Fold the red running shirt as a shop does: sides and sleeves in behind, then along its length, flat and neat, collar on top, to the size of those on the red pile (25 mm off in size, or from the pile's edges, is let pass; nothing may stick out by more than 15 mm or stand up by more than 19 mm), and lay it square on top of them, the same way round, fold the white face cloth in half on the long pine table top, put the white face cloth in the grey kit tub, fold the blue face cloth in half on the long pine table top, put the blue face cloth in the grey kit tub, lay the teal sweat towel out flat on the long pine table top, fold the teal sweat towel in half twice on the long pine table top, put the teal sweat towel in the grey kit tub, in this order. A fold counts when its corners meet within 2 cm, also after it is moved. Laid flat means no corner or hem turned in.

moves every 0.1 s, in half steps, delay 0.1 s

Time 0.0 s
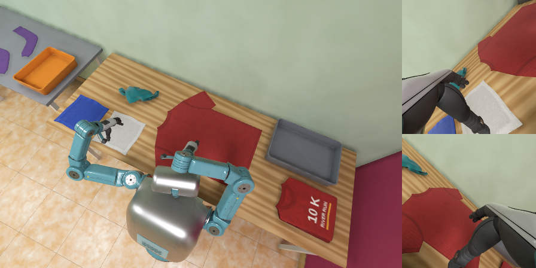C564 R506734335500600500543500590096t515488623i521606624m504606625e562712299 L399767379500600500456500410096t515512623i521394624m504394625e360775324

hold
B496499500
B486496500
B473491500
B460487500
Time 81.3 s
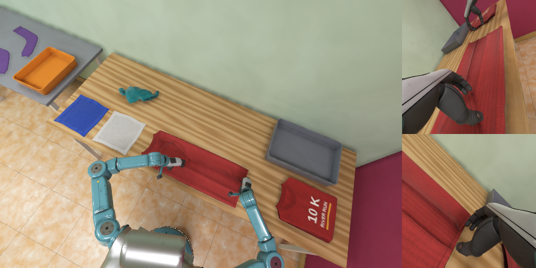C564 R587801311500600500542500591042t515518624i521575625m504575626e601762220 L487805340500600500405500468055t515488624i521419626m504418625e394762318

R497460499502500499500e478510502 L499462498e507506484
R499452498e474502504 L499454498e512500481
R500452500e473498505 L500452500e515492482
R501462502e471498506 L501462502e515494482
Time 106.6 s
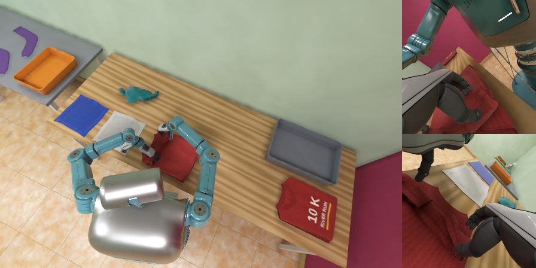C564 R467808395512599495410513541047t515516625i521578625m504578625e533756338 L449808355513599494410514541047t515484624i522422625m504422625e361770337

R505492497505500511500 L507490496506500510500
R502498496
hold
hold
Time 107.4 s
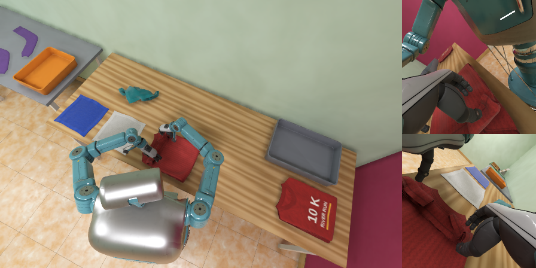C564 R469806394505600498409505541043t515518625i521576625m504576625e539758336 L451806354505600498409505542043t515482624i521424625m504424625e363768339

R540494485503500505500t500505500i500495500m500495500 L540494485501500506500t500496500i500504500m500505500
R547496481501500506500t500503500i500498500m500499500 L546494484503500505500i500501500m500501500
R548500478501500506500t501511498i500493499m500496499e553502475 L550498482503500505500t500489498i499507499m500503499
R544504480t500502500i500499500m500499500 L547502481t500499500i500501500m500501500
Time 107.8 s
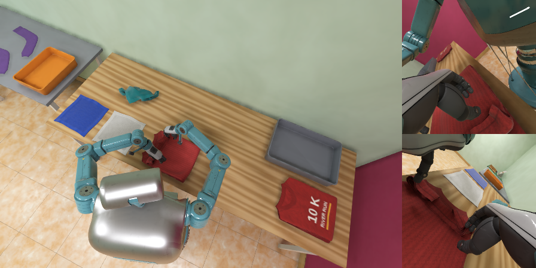C564 R477805391501600500409501542033t515523625i521571625m504571625e548759333 L459805351501600499409501542034t515477624i521428625m504429625e370768343

R542508481t500509498i500494499m500496499 L542508481t500492498i500506499m500504499
R535514484t499496501i500501501m500501501 L533514485t500504501i500499501m500500501
R526518489 L525518487
R513520494 L513520494
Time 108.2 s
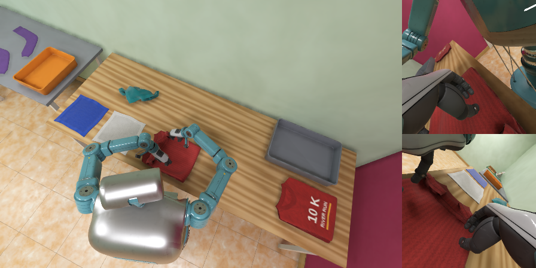C564 R485807387500600500409500542026t515528624i521568625m504569625e557760328 L467807347500600500409500542027t515473624i521432625m504431625e378770345

R503522498 L503522498i500499500
R498524501 L498524501
R497524502 L498524501e496504498
R498518501 L497518502
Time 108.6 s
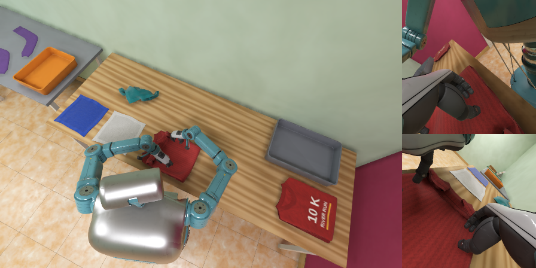C564 R486811387500600500409500542030t515524625i521569626m504570626e557762326 L468812347500600500409500541031t515476625i521430625m504430626e379772344

R498512501 L497512502
R497506502
L497502502
R492502502 L491500505
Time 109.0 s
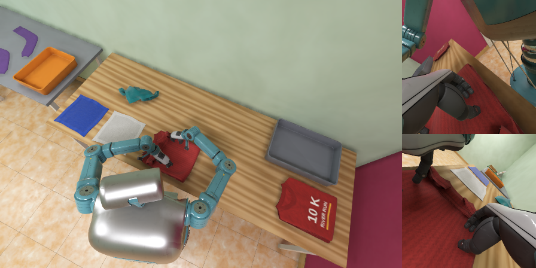C564 R486814387500600500409500542030t515524625i521569626m504570626e556763326 L468814347500600500409500542031t515476625i521430625m504430626e378772344

R487500506 L487500506
R482500509 L483500506
R478500511 L479502508
R474502511 L473502514
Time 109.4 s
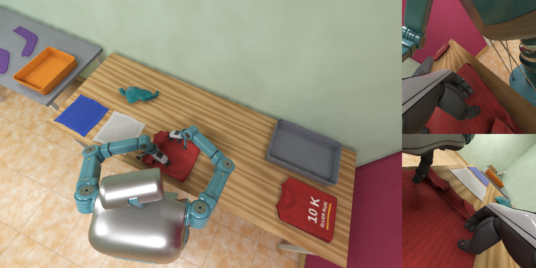C564 R483814388500600500409500542030t515524625i521569626m504570626e554763328 L465814348500600500409500542031t515476625i521430625m504430626e376772343

R469502514 L470502516
R467502515 L467502515
R467502515 L467502515
R465502516 L465502516
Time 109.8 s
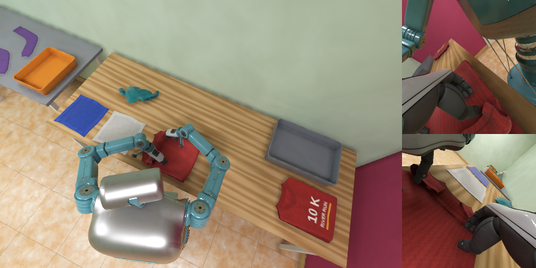C564 R476814391500600500409500542030t515524625i521569626m504570626e548764331 L458814351500600500409500541031t515476625i521430625m504430626e371771342

R465502516 L465502516
R465502516 L464504515
R464502517 L463502516
R464502517e460490515 L464502517
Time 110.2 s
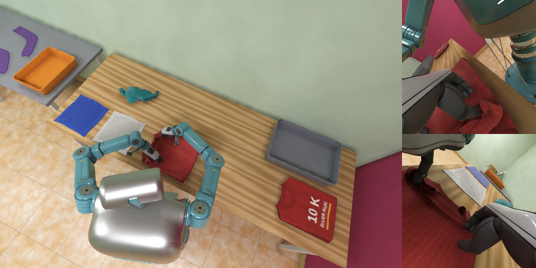C564 R469815395500600500409500542030t515524625i521569626m504570626e541764334 L451815355500600500409500542031t515476625i521430625m504430626e366770340

R464502517 L464502517
R464502517 L464502517
R461502517 L462502518
R462500518 L462502518
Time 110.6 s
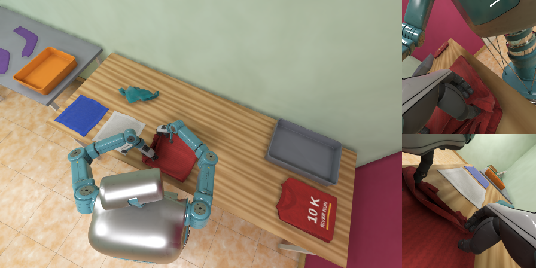C564 R462815398500600500409500542030t515524625i521569626m504570626e532762336 L444815358500600500409500542031t515476625i521430625m504430626e361769337

R464502517 L464502517
R463502516 L463504516
R461502517e451486508 L464504517
R465502516e453480507 L465502516
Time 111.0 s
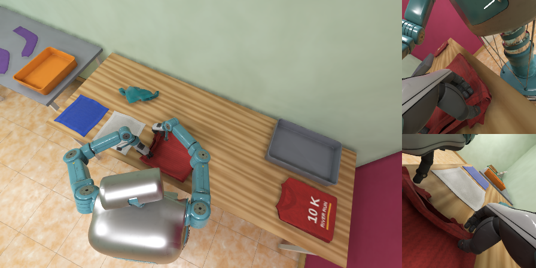C564 R453816402500600499409500542030t515524625i521569626m504570626e521761338 L435816362500600500409500542031t515476625i521430625m504430626e357767335

R472502515e456478505 L472500515
R478500511e462482502 L478500511
R482500509e468488501 L482502509
R488500507 L487502506
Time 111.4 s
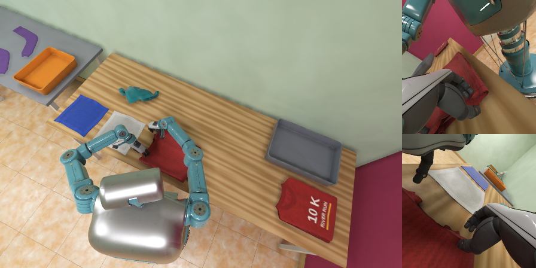C564 R448816404500600500409500542031t515524625i521569626m504570626e512757339 L430816365500600500409500542031t515476625i521430625m504430626e354766334

R493500504 L492500502
R497500502
hold
hold
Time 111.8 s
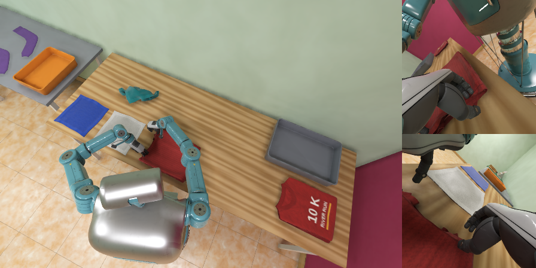C564 R446816405500600500409500542031t515524625i521569626m504570626e508756339 L428816365500600500409500542031t515476625i521430625m504430626e353766333

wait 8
R500498500m500499500 L498498501m500499500
R500494500500502500500t500495500i500506500m500505500 L497496502t500506500i500494500m500494500
R498490501t500490500i500511500m500510500 L495490503500496500500t500510500i500490500m500489500
R498486501500502500500 L493486504500494500500t500509500i500491500
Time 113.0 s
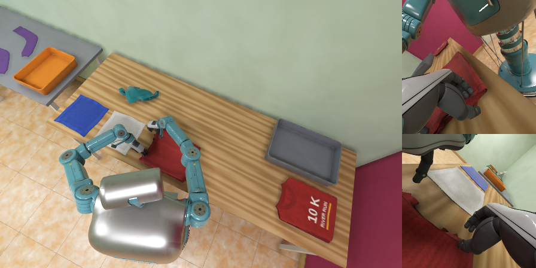C564 R446816405500600500409500542031t515524625i521569626m504570626e508756339 L428816365500600500409500542032t515476625i521430625m504430626e353766333

R498480501500504500500 L491480508500492500500
R498476501500506500500 L490476511500490500500
R498474501500506500500 L493474511500488500500
R497472499500506500500 L495472510500486500500
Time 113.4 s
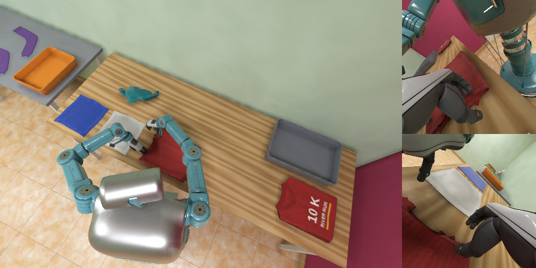C564 R446812405500600500411500545051t515514625i521580626m504580626e510754340 L426812367500600500407500536051t515486625i521420625m504419626e351764333

R502472499500506500500 L497472511500480500500e487480498
R504472500500508500500 L502472511500474500500
R511478498500508500500 L503478510500474500500
R514484496500506500500 L503484510500474500500
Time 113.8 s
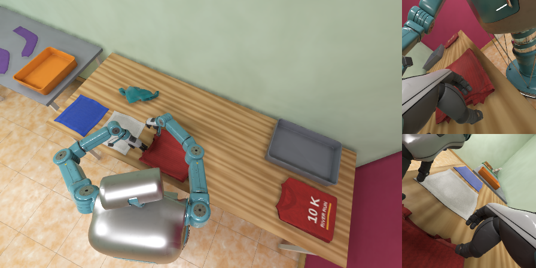C564 R446806406500600500413500549051t515514625i521580626m504580626e513751341 L426806369500600500403500523052t515486625i521420625m504419626e349761332

R516488495500506500500 L505488509500476500500
R517488494500506500500 L504488507500476500500
R524488493500506500500 L505486509500476500500
R528486492498506501500 L505486509500476500500
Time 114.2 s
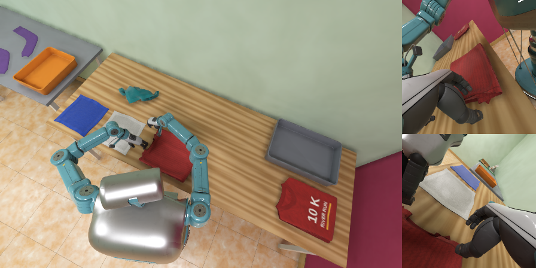C564 R449803405500600500415500553051t515514625i521580626m504580626e519750341 L426803371500600500400500505052t515486625i521420625m504419626e347759331

R530488491498506501500 L506488510500476500500
R532488490500506500500 L506488510500476500500
R536488490500506500500e545486496 L507488512500478500500
R540488490500506500500 L508488514500478500500
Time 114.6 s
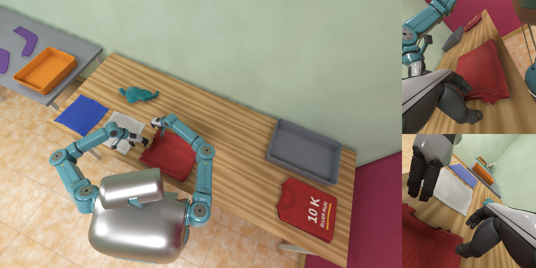C564 R455800403500600500418500557051t515514625i521580626m504580626e528749341 L428800373500600500401500487052t515486625i521420625m504419626e346758331

R544488487500506500500 L510488513500476500500
R545488485500506500500 L510488513502476499500
R547488485499506498500 L510488513502476499500
R550490486497506499500 L511488514500476500500
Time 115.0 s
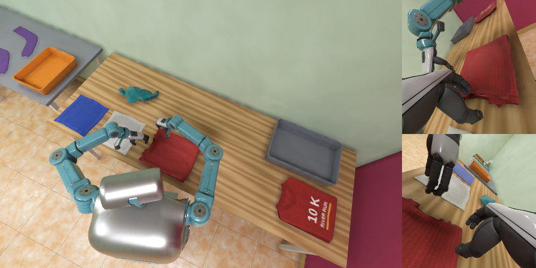C564 R464797400500600501421499561051t515514625i521580626m504580626e538747339 L429797376500600500405500470052t515486625i521420625m504419626e347758332

R552488485498506501500 L513490513500476500500
R553488484500506500500 L513490513500478500500
R553490484500506500500 L510490513500478500500
R552492485500506500500e546488479 L511490514500480500500
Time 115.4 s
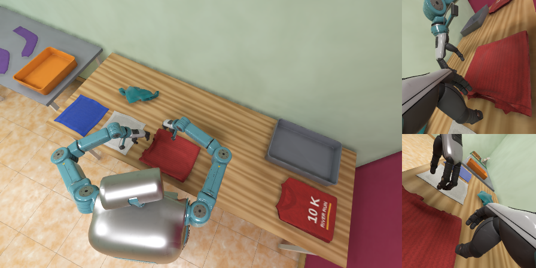C564 R475795397500600500423500564051t515514625i521580626m504580626e549746336 L432795379500600500411500454052t515486625i521420625m504419626e349758333

R550492486500506500500 L513492513500480500500
R552490485500506500500 L513492513500480500500
R555492483497506499500 L514490512500478500500
R560492483497506499500 L516490514500478500500
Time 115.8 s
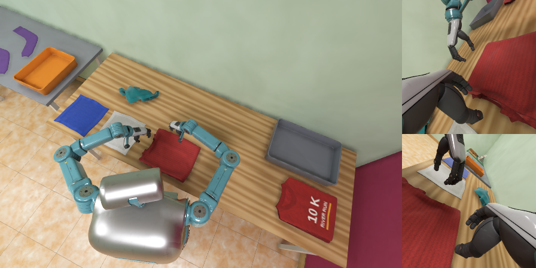C564 R486793394500600501426499568051t515514625i521580626m504580626e559744331 L434793382500600500419500441052t515486625i521420625m504419626e351758336

R548492487 L512492512500484500500
R530496491500502500500 L507496508501490502500
R511498495
L501500502500498500500
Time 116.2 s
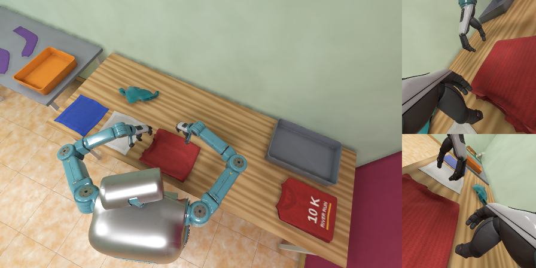C564 R496792391500600500428500570051t515514625i521580626m504580626e566743325 L437792384500600500427500432052t515486625i521420625m504419626e354758338

R500500500
hold
hold
B499498501
B496493506
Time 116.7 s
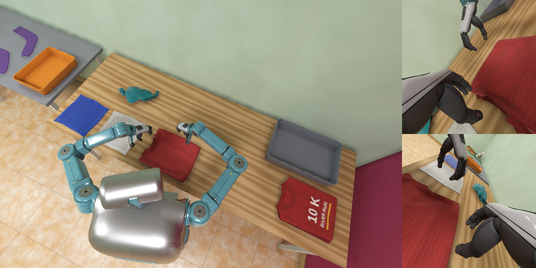C564 R496792391500600500429500570051t515514625i521580626m504580626e566743325 L437791384500600500428500431052t515486625i521420625m504419626e355758338

B492485512
B488477518
B484470524
B481464530
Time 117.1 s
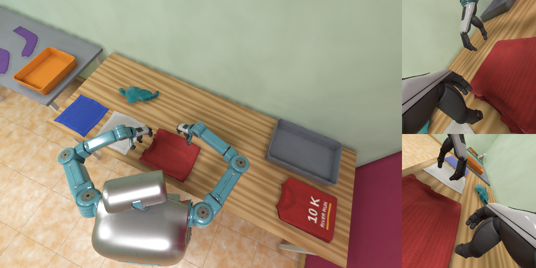C564 R497792388500600500426500568051t515514625i521580626m504580626e569743325 L438792380500600500430500429052t515486625i521420625m504419626e357758331

B478458535
B475452539
B473447543
B472443546
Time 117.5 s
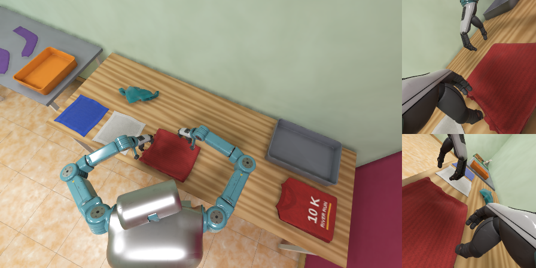C564 R499792382500600500421500561051t515514625i521580626m504580626e578743325 L441792368500600500436500423052t515486625i521420625m504419626e367758309

B470440548
B469439550
B469438551
B469438551
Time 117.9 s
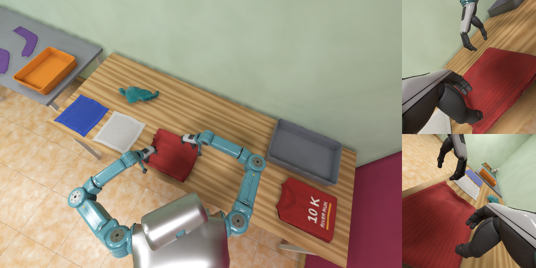C564 R506792370500600500412500547051t515514625i521580626m504580626e591743327 L451792348500600500450500414052t515486625i521420625m504419626e384758281

B470439550
B471441548
L500500500 B472444545
B473448542
